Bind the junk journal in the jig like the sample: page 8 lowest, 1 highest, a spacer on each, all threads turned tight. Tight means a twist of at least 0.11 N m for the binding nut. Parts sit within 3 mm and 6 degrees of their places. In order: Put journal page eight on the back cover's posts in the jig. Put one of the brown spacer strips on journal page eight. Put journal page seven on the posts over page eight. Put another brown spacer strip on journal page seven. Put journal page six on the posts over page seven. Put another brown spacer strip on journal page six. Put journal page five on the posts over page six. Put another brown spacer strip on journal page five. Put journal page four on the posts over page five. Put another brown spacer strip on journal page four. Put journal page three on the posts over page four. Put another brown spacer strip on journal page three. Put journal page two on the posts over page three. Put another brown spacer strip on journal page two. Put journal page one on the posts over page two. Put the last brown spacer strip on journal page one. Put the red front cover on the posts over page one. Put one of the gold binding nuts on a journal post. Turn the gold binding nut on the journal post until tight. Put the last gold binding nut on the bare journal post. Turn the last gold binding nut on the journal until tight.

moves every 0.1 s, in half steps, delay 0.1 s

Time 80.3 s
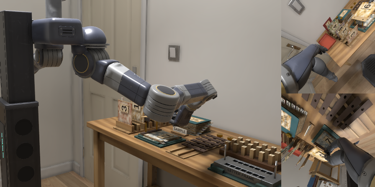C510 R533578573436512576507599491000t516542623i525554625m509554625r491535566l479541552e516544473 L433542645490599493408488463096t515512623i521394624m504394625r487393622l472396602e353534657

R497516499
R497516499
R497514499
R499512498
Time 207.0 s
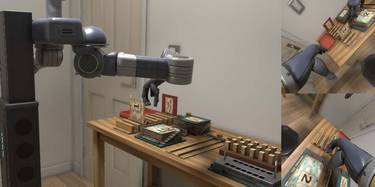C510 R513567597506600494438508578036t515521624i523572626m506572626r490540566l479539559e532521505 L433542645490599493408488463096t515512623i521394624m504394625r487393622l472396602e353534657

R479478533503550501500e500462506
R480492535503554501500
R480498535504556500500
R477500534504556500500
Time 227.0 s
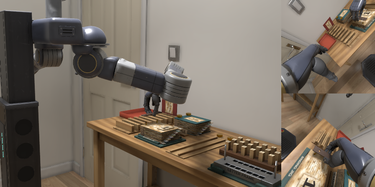C510 R513582597498600502434497575017t516530624i524562625m506563625r489543555l478542551e529537502 L433542645490599493408488463096t515512623i521394624m504394625r487393622l472396602e353534657

R501508497
R499506498
hold
R499500498
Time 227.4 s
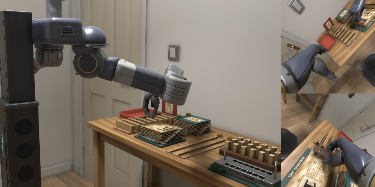C510 R513583597498600502433497575017t516530624i524562625m506563625r489543555l478542551e529537502 L433542645490599493408488463096t515512623i521394624m504394625r487393622l472396602e353534657

R499500498
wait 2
Rr500499502
hold
Rr500499502
Rr500499502
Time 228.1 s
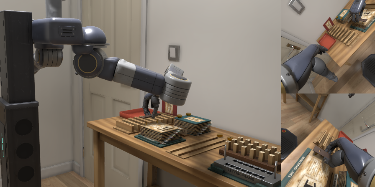C510 R513583597498600502433497575017t516530624i524562625m506563625r490542557l478542551e529538502 L433542645490599493408488463096t515512623i521394624m504394625r487393622l472396602e353534657

hold
Rr500499501
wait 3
R499500498496502495500
R499502498492506491500
R499504498488506488500
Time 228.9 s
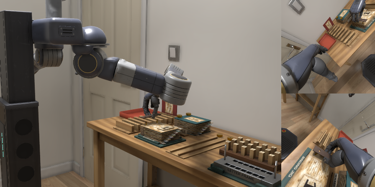C510 R513583597500600499434501575017t516530624i524562625m506563625r490541559l478542551e530536503 L433542645490599493408488463096t515512623i521394624m504394625r487393622l472396602e353534657

R501508497485506485500
R501508497487506486500
R499508498492504491500
R499510498496502495500
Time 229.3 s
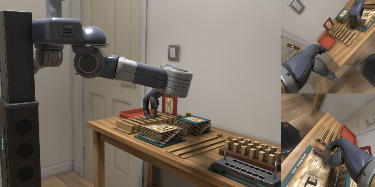C510 R514585596510599490439514578017t516530624i524562625m506563625r490541559l478542551e531531507 L433542645490599493408488463096t515512623i521394624m504394625r487393622l472396602e353534657

R499510498e501496502
R498508496
R498508496
R499508498
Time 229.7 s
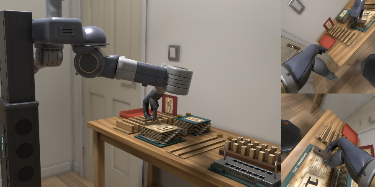C510 R514587596511599488439516578017t516530624i524562625m506563625r490541559l478542551e531531507 L433542645490599493408488463096t515512623i521394624m504394625r487393622l472396602e353534657

R499508498
R497508499
R497508499
R499506498
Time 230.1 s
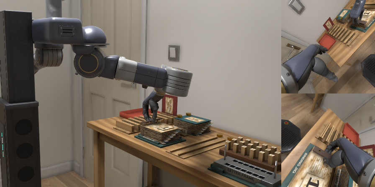C510 R514590596511599488439516578017t515530624i524562625m506563625r490541559l478542551e531532507 L433542645490599493408488463096t515512623i521394624m504394625r487393622l472396602e353534657

R499504498
hold
hold
hold
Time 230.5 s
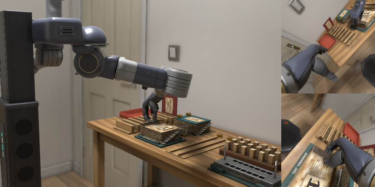C510 R514590596511599488439516578018t515530624i524562625m506563625r490541559l478542551e531533507 L433542645490599493408488463096t515512623i521394624m504394625r487393622l472396602e353534657

Rt501507498i499496499m500497499
Rt500499500i500499500m500499500
Rt500499500i500502500m500502500
Rt500498500i500503500m500503500
Rt500497500i500504500m500504500
Rt500493500i500508500m500507500r500500502l500499501
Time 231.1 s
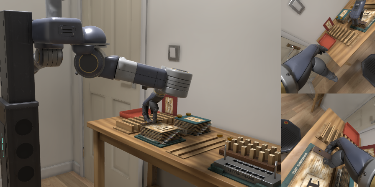C510 R514590596511599488439516578022t515528624i524564626m506565625r490541559l478542551e531533507 L433542645490599493408488463096t515512623i521394624m504394625r487393622l472396602e353534657

Rt500495500r500500503l501498505
Rr500500504l501499504
Ri500501500r500501503l501498504
Rr500500502l501499504
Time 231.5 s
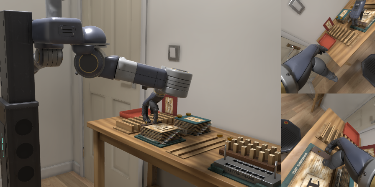C510 R514590596511599488439516578035t515522624i524572626m506571625r490541562l478540554e531533507 L433542645490599493408488463096t515512623i521394624m504394625r487393622l472396602e353534657

Rr500500502
Rl500501503
R499498498r500499501l500500501
Rr500499501l500500501
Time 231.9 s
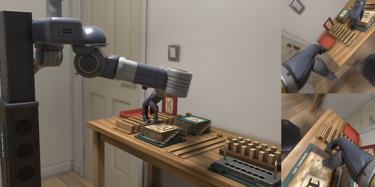C510 R514590596511599488439516578035t515522624i524572626m506572625r490541565l479539559e531533507 L433542645490599493408488463096t515512623i521394624m504394625r487393622l472396602e353534657

R499492498
R499482498
R499458498
R499422498e507460501
